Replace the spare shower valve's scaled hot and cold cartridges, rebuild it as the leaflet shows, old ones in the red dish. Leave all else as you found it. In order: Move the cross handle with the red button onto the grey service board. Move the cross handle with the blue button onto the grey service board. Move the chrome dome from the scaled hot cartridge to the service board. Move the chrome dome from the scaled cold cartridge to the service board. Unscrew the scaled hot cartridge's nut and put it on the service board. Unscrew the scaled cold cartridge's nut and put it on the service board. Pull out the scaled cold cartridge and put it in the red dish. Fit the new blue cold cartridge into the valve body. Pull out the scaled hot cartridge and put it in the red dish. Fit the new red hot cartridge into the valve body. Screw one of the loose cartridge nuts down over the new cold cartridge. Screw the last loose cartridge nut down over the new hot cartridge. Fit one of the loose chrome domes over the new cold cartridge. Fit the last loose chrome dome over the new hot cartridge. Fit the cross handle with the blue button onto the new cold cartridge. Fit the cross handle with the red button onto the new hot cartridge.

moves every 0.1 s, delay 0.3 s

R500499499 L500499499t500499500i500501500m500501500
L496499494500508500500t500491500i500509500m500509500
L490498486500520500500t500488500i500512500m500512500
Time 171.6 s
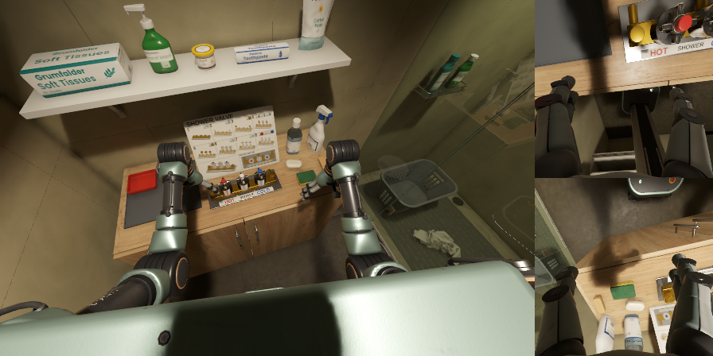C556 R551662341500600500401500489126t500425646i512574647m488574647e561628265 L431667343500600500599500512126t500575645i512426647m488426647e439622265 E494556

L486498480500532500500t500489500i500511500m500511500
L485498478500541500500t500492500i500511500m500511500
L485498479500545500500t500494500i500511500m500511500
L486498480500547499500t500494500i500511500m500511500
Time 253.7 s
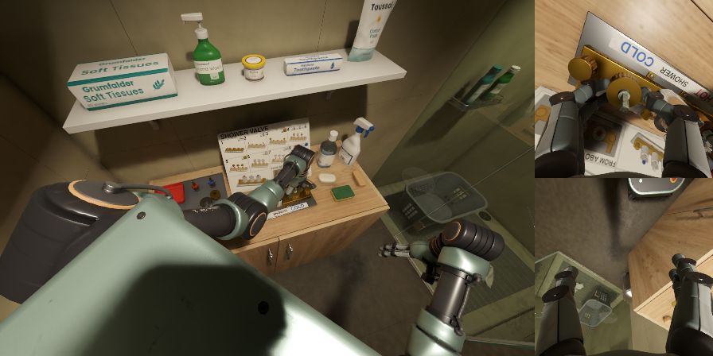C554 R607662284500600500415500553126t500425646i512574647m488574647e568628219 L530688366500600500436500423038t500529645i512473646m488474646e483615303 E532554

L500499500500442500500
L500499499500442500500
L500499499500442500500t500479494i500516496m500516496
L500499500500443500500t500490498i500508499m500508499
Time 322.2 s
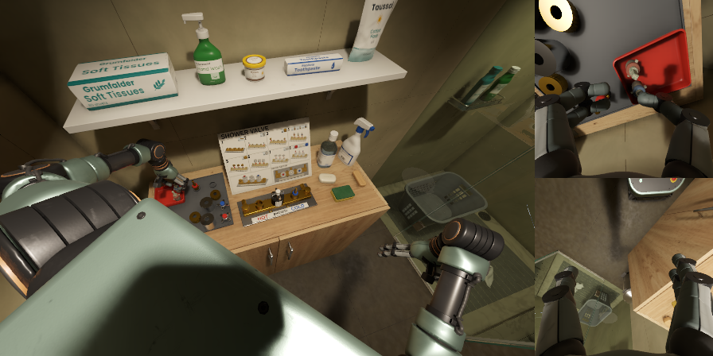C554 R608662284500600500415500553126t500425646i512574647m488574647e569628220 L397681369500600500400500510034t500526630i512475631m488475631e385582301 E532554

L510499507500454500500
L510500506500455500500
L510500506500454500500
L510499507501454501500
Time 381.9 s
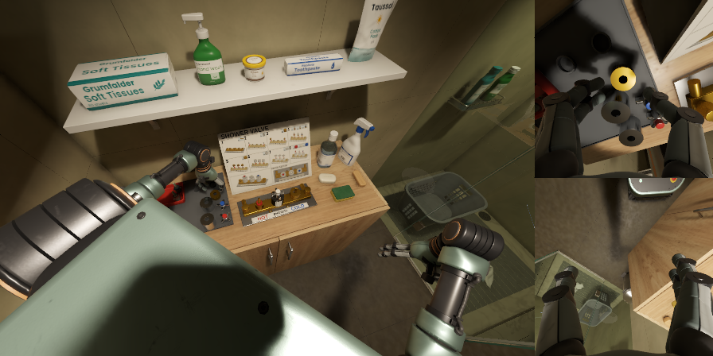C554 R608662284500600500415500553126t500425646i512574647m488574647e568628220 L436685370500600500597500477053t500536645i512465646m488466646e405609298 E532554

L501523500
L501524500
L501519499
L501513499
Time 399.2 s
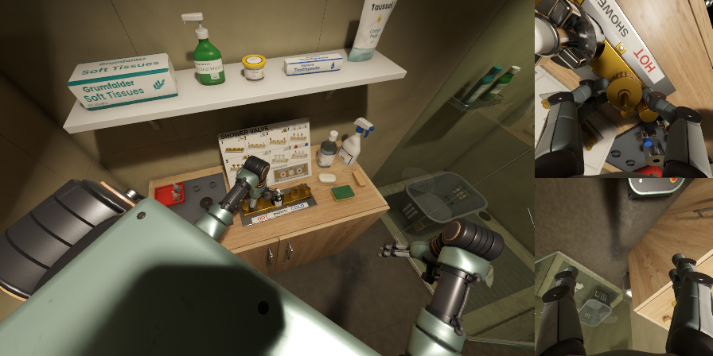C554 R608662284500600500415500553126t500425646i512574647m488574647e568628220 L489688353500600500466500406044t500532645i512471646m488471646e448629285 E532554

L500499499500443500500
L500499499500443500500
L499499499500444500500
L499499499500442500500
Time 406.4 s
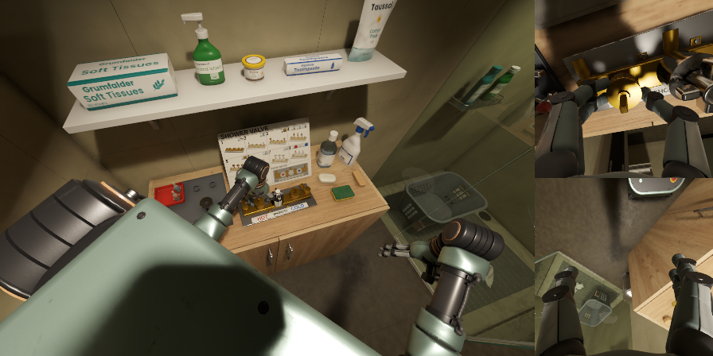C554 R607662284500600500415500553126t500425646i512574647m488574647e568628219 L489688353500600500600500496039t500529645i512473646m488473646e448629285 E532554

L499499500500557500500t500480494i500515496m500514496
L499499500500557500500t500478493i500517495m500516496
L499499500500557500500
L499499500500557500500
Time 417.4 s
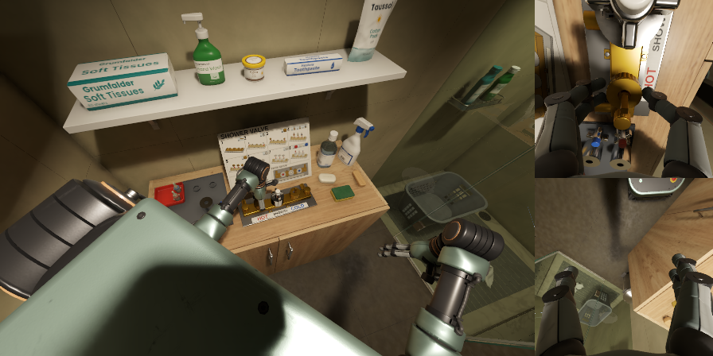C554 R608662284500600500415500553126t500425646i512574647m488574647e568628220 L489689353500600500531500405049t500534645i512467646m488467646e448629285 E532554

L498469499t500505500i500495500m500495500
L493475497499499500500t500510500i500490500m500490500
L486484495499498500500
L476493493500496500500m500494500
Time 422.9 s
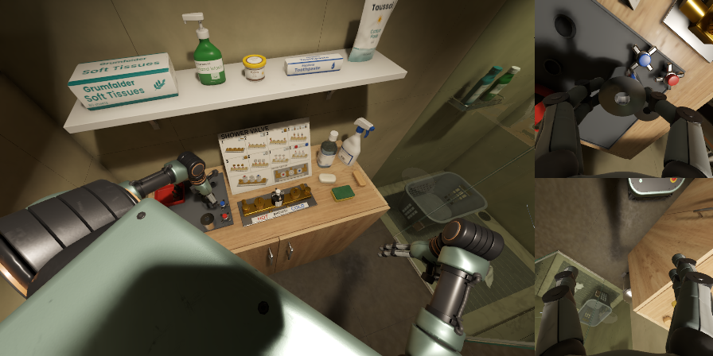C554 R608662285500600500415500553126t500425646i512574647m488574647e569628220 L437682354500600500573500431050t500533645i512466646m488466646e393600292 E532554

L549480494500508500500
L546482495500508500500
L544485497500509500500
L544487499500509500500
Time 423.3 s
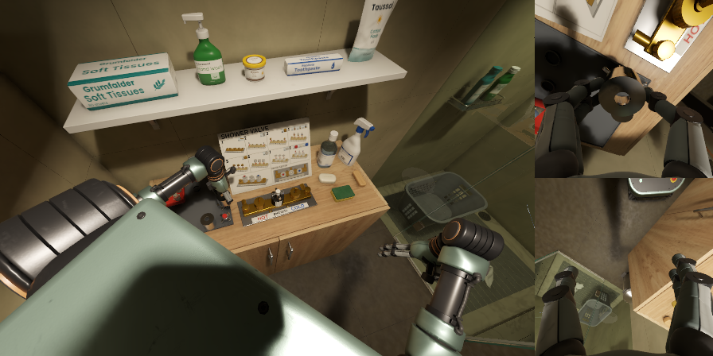C554 R608662285500600500415500553126t500425646i512574647m488574647e569628220 L456674352500600500566500425050t500533645i512466646m488466646e406613290 E532554

L542490502500509500500
L542492505500509500500
L542495508500508500500
L544497510500508500500
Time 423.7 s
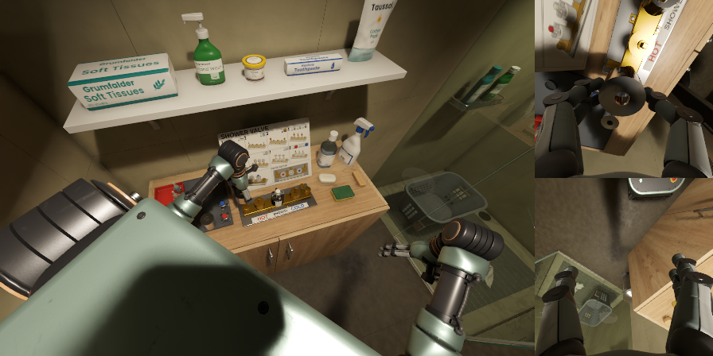C554 R608662284500600500415500553126t500425646i512574647m488574647e568628220 L478667351500600500554500416050t500533645i512466646m488466646e434627289 E532554

L548498513500509500500
L551498515501509500500
L551498515501508500500
L551499515501507500500
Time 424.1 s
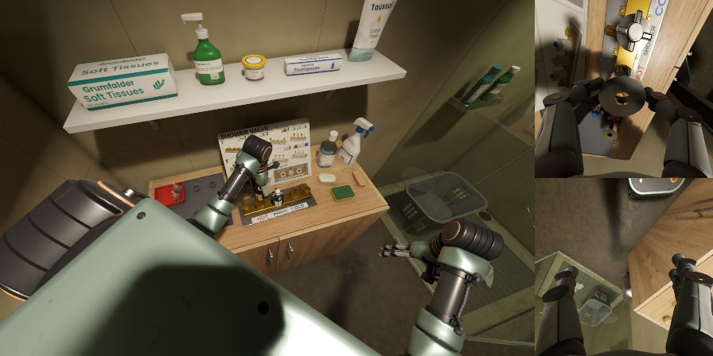C554 R608662284500600500415500553126t500425646i512574647m488574647e568628220 L497666355500600499543499410050t500533645i512466646m488466646e459627291 E532554

L546500513501505500500
L540502511501503500500
L528506508
L517508505
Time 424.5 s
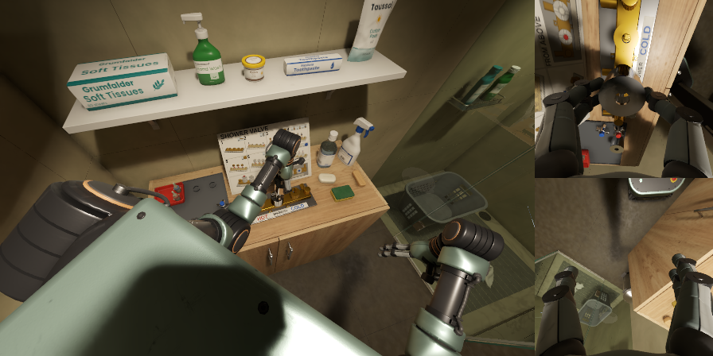C554 R607662284500600500415500553126t500425646i512574647m488574647e568628219 L516666361500600499533500406050t500533645i512466646m488466646e474622296 E532554

L507506502
hold
L498499499500500499500
hold
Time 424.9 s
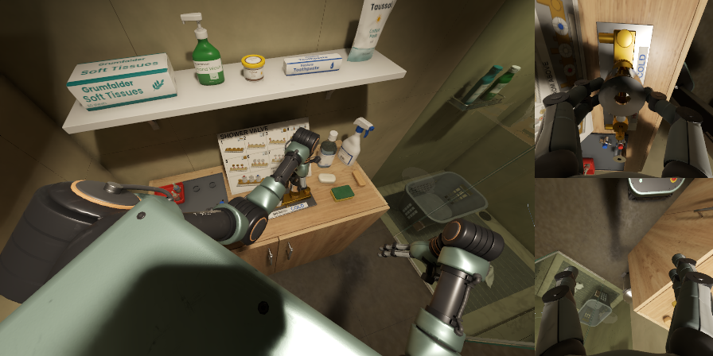C554 R607662284500600500415500553126t500425646i512574647m488574647e567628219 L529668365499600500531500405050t500533645i512466646m488466646e484616300 E532554

hold
hold
hold
L498499500
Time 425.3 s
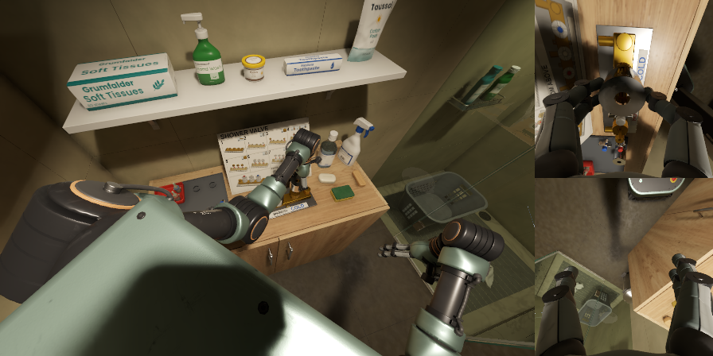C554 R607662284500600500415500553126t500425646i512574647m488574647e568628219 L530669366500600500531500405050t500533645i512466646m488466646e484616301 E532554

hold
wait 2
L499508499
L499519499
L499528499
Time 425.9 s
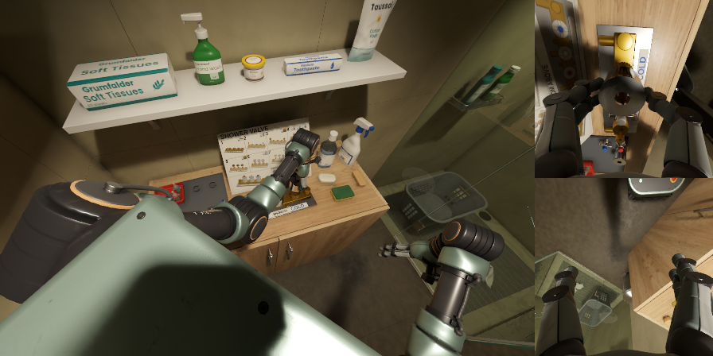C554 R607662284500600500415500553126t500425646i512574647m488574647e568628219 L530669366500600500531500405050t500533645i512466646m488466646e484616301 E532554

L500532499
L499528499
L499521499
L499517499
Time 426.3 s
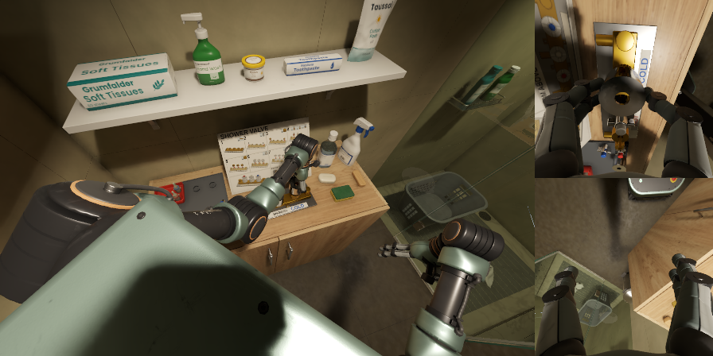C554 R607662284500600500415500553126t500425646i512574647m488574647e568628219 L530676366500600500531500405050t500533645i512466646m488466646e483616301 E532554

L499514499
L499508499
hold
hold
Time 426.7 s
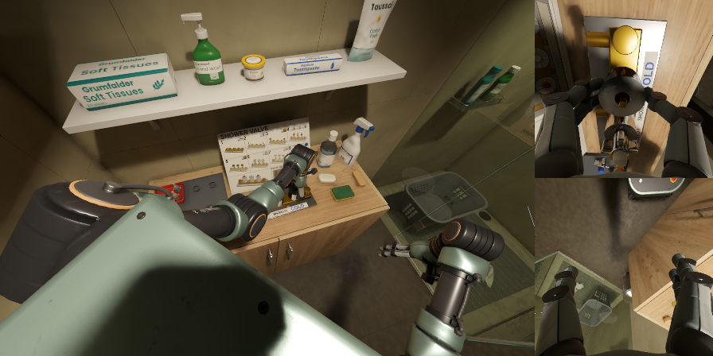C554 R607662284500600500415500553126t500425646i512574647m488574647e568628219 L530688366500600500531500405050t500533645i512466646m488466646e483615303 E532554

Lt500484497i500514498m500513498
Lt500494499i500505499m500505499
Lt500501500i500499500m500499500
Lt500502500i500498500m500498500
Lt500503500i500497500m500497500
Lt500504500i500496500m500496500
Lt500508500i500493500m500493500
hold
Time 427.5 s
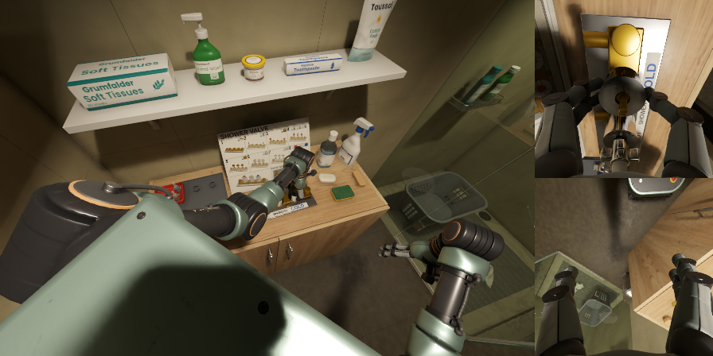C554 R607662284500600500415500553126t500425646i512574647m488574647e568628219 L530689366500600500531500405054t500535645i512464646m488464646e483615303 E532554

hold
Li500499500
hold
hold
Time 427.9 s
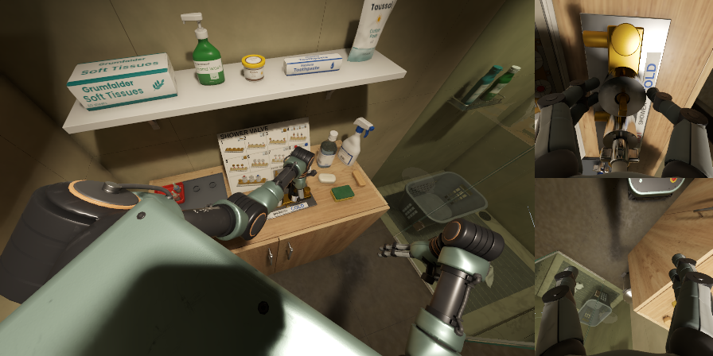C554 R607662284500600500415500553126t500425646i512574647m488574647e568628219 L530690366500600500531500405067t500542645i512458646m488458646e483615303 E532554

L499489499
L499478499
L500469499
L499466498
L496469498
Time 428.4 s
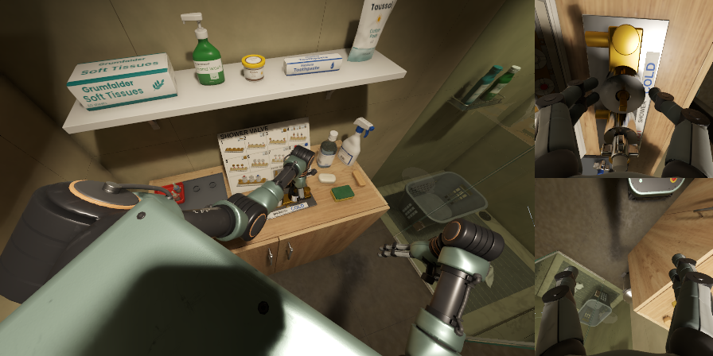C554 R607662284500600500415500553126t500425646i512574647m488574647e568628219 L530687366500600500531500405069t500544645i512457646m488457646e483615302 E532554

L491478497
L483484495
L475490491
L464494488
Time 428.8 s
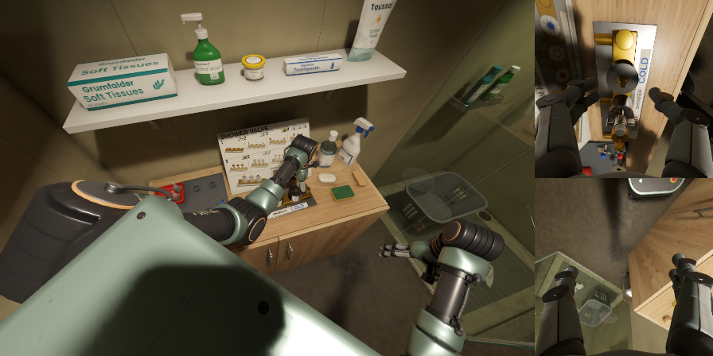C554 R607662284500600500415500553126t500425646i512574647m488574647e568628219 L529674365500600500531500405070t500544645i512457646m488457646e483616300 E532554

L455497486
L450499484
L449500484
L448500484
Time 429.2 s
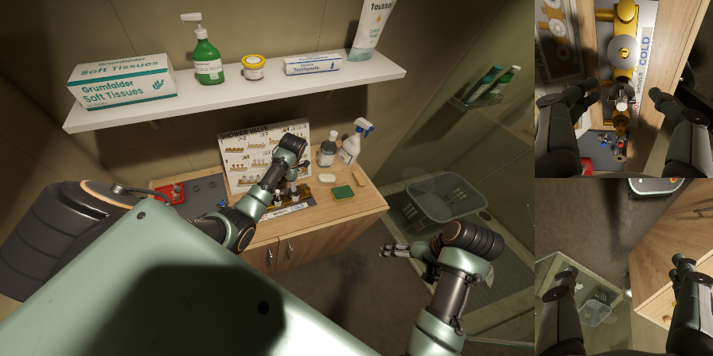C554 R607662284500600500415500553126t500425646i512574647m488574647e568628219 L516670361500600500531500405070t500544645i512457646m488457646e475622296 E532554

L447500483
L448502483
L449504483500501500500
L450506483
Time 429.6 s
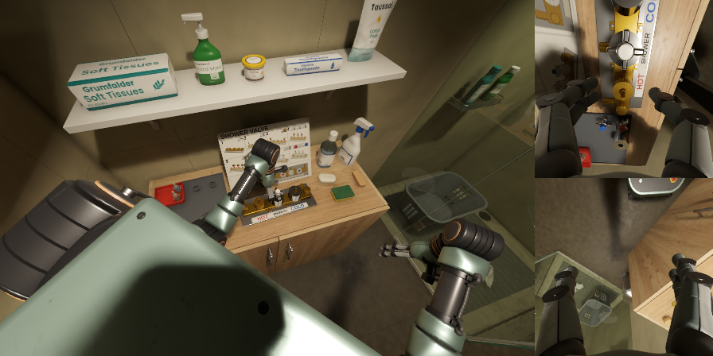C554 R607662284500600500415500553126t500425646i512574647m488574647e568628219 L492670354500600500531500405070t500544645i512457646m488457646e450628288 E532554

L451509483
L450512483
L451514483
L452515482
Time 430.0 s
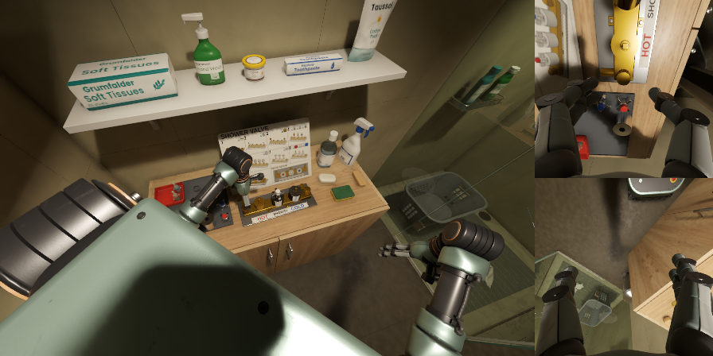C554 R608662284500600500415500553126t500425646i512574647m488574647e568628220 L473672348500600501530501405070t500544645i512457646m488457646e429626285 E532554

L452516482
L454515483
L459513485
L469510488
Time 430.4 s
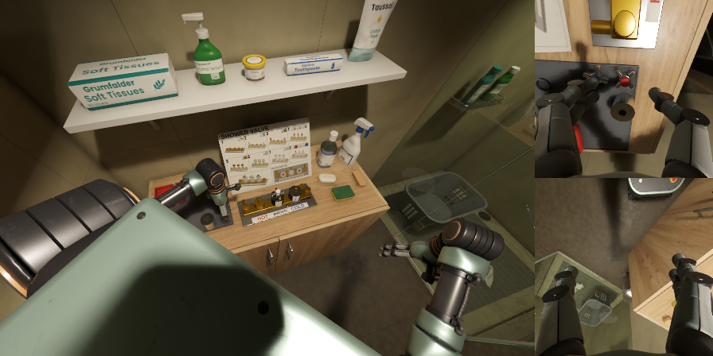C554 R608662285500600500415500553126t500425646i512574647m488574647e569628220 L452679341500600500530500405070t500544645i512457646m488457646e401612283 E532554

L478507492
L488503495
hold
hold
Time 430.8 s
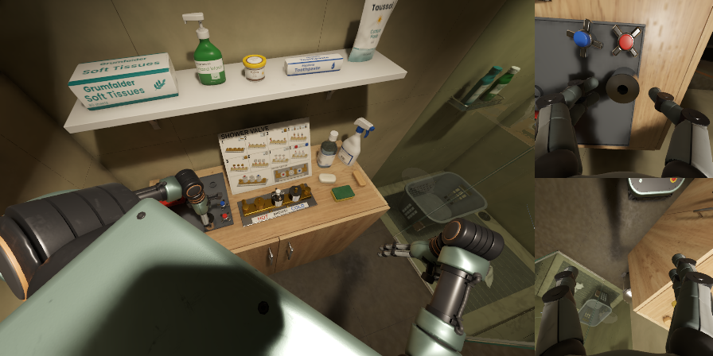C554 R608662285500600500415500553126t500425646i512574647m488574647e569628220 L435685335500600500530500405070t500544645i512457646m488457646e384591285 E532554

hold
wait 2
L501499498
hold
hold
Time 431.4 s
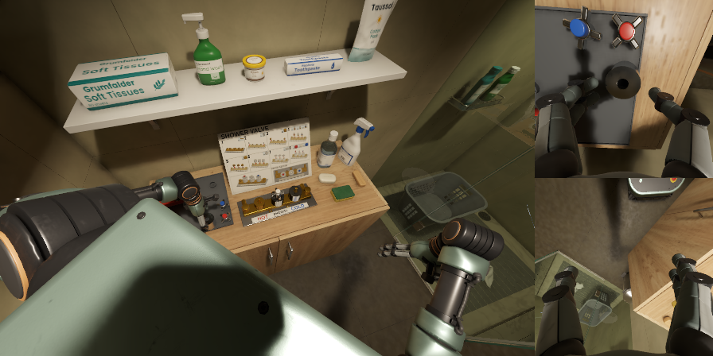C554 R608662285500600500415500553126t500425646i512574647m488574647e569628220 L434685335500600500530500405070t500544645i512457646m488457646e383590286 E532554

hold
L500506499
L500514499
L500518499
L500517499
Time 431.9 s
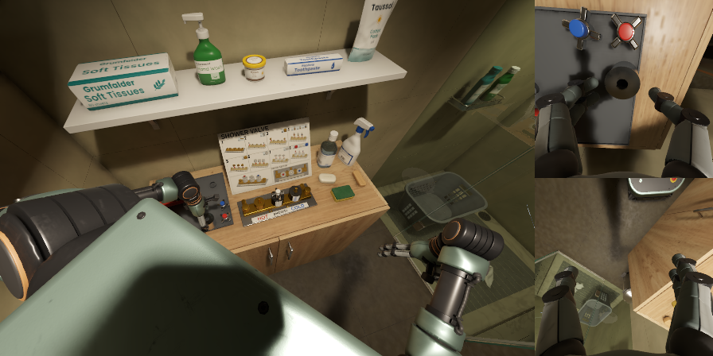C554 R608662285500600500415500553126t500425646i512574647m488574647e569628220 L435685334500600500530500404070t500544645i512457646m488457646e384592284 E532554

L500514499
L501510499
L501505499
hold
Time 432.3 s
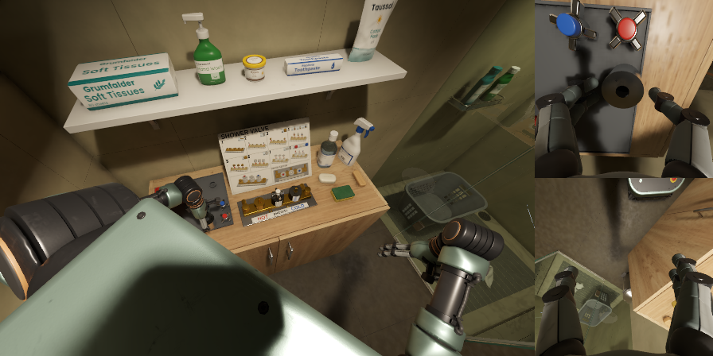C554 R608662285500600500415500553126t500425646i512574647m488574647e569628220 L435693334500600500530500405070t500544645i512457646m488457646e389601279 E532554

hold
Lt500495500i500505500m500505500
Lt500487500i500512500m500512500
Li500512500m500512500
Lt500493500i500507500m500507500
